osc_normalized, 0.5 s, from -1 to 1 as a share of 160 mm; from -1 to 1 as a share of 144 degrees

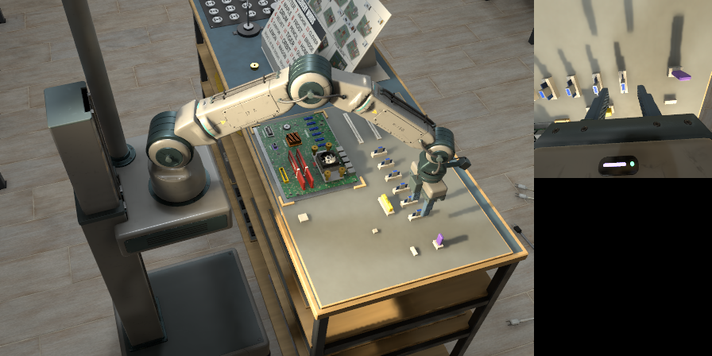R 659 -247 70, 0 0 -100, -4 -100 0, 46. Base. Camera -25 -1017 1257, 20 63 -75, 95 -32 -1

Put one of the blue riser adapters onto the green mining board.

[0.006, -0.005, -0.146, 0.000, 0.000, 0.007, 0.69, 0.000, 0.000, 0.000]
